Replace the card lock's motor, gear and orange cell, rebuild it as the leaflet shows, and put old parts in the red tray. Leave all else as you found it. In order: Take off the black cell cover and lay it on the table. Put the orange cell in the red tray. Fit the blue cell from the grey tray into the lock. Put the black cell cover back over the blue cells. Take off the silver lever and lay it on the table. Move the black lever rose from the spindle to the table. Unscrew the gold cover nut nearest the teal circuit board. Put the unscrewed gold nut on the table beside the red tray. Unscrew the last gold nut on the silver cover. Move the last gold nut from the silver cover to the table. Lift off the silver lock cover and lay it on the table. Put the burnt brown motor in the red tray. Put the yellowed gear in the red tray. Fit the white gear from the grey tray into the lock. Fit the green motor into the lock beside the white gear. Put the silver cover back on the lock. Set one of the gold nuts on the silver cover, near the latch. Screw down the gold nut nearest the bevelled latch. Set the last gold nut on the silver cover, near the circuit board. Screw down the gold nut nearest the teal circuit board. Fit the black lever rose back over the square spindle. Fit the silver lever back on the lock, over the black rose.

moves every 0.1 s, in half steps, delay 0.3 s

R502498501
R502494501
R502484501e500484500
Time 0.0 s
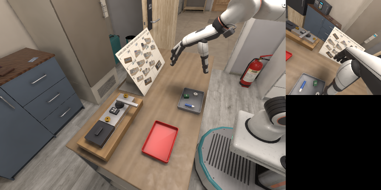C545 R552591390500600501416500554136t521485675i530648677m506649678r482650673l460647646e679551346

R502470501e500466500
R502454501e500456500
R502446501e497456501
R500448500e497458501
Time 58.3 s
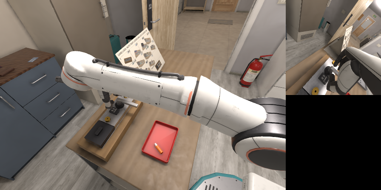C545 R462610357500600500530500595018t524538655i524595656m509561606r486557594l470555585e551558280

R507502504499506497500
hold
hold
hold
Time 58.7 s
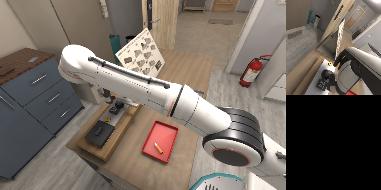C545 R464609361500600500545500589018t524538655i524595656m509561606r486557594l470555585e545569284

hold
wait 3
R501514498
R500528500
R500532500
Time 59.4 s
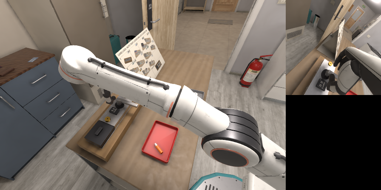C545 R464609360500600500544500590018t524538655i524595656m509561606r486557594l470555585e544569284

R502526501
R503522499
R503518499
hold
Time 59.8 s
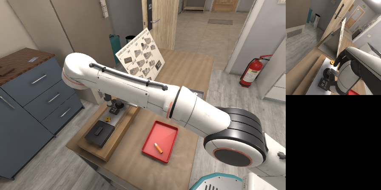C545 R464616360500600500544500590018t524538655i524595656m509561606r486557594l470555585e545567283

hold
hold
hold
hold
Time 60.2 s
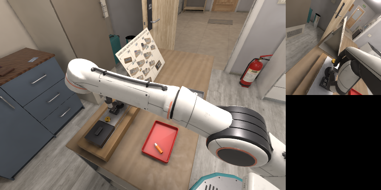C545 R464619360500600500544500590018t524538655i524595656m509561606r486557594l470555585e546566283

hold
R502498501
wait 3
Rt500506500i500495500
hold
Ri501495500
Ri501495500
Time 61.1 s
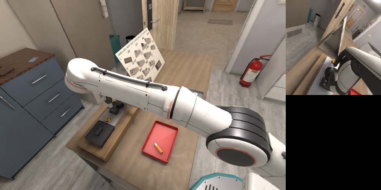C545 R463619361500600500544500590018t524538655i524595656m509561606r486557594l470555585e546567283

Ri501495500
Rt500501500i500495500
Rt500503500i500495500
Rt501504500i500499500
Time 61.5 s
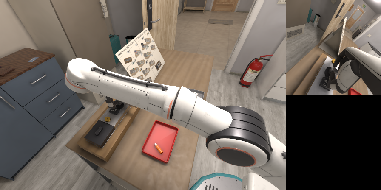C545 R463619361500600500544500590009t524544655i525587657m509561606r486557594l470555585e546567283

Rt500504500
Rt500504500
Rt501503498i501495498m500500499r500500499l500500499
Rt502514493i503484492m500500496r500501496l500501497
